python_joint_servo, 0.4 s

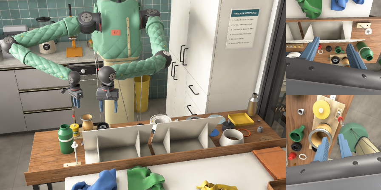R joints 51 78 -83 134 61 -74 120, 464 -378 1022, 0 0 -100, -87 -50 0, 25. L joints 76 -3 -67 57 65 -101 39, 917 -210 1233, 0 0 -100, -27 -96 0, 64. Torso joints 934. Base. Camera 2303 -353 2081, -85 20 -48, 23 97 1
right.servo_j([0.883, 1.364, -1.443, 2.339, 1.071, -1.283, 2.086])
right.gripper.move(0.025)
left.servo_j([1.328, -0.052, -1.175, 0.997, 1.138, -1.759, 0.686])
left.gripper.move(0.064)
torso.move(0.934)
base.move(0.000, 0.000, 0.000)

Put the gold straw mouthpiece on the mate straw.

right.servo_j([0.911, 1.134, -1.460, 2.275, 1.031, -1.381, 2.223])
right.gripper.move(0.031)
left.servo_j([1.328, -0.050, -1.175, 1.005, 1.138, -1.761, 0.691])
base.move(0.000, 0.000, -0.001)
